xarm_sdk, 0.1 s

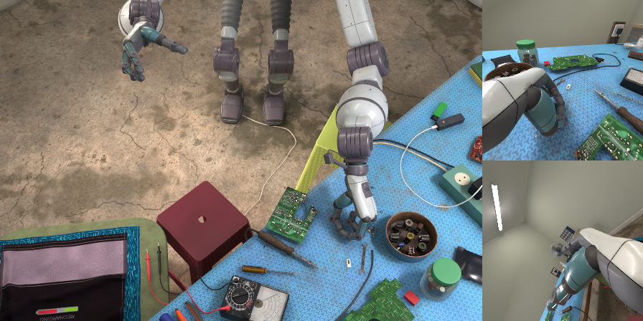R 689 -230 299, 68 73 5, 73 -68 12, 119, tips 21 -14 152, 30 130 154, 6 130 155. L 1020 272 9, 38 -39 -84, -73 -69 -1, 0, tips 24 -46 133, 28 -66 136, 8 -54 84. Camera 1746 44 1397, -56 -3 -83, -6 100 0
right.set_servo_cartesian([689.2, -230.1, 298.7, 68.1, -82.4, 159.0])
right.set_gripper_position(850)
right.move_thumb(21.3, -13.5, 151.9)
right.move_index(30.0, 129.5, 153.6)
right.move_middle(5.7, 130.2, 154.5)
left.set_servo_cartesian([1019.5, 271.6, 9.1, -179.1, -32.9, -47.1])
left.set_gripper_position(0)
left.move_thumb(24.3, -45.7, 132.7)
left.move_index(27.7, -65.6, 135.6)
left.move_middle(8.4, -53.9, 84.2)

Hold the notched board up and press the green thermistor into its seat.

right.set_servo_cartesian([689.4, -230.0, 298.5, 68.4, -82.3, 158.7])
left.set_servo_cartesian([1018.5, 273.4, 12.1, -178.8, -23.6, -50.3])
left.set_gripper_position(2)
left.move_thumb(24.7, -46.8, 132.8)
left.move_index(27.9, -62.8, 134.2)
left.move_middle(8.4, -54.8, 84.5)
